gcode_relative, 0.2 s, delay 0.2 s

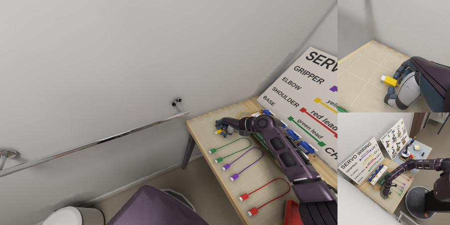R 496 76 818, -31 15 -94, 45 90 0, 10, tips 14 24 90, 15 55 92, 5 37 63, -8 34 56, -18 33 50. Base. Camera 107 50 1345, 46 42 -78, 67 -74 0

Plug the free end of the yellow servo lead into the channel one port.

G91 G1 X0.0 Y0.0 Z0.9 A0.0 B0.0 C0.0 S3.9
M100 (thumb) 0.0 -2.0 0.1
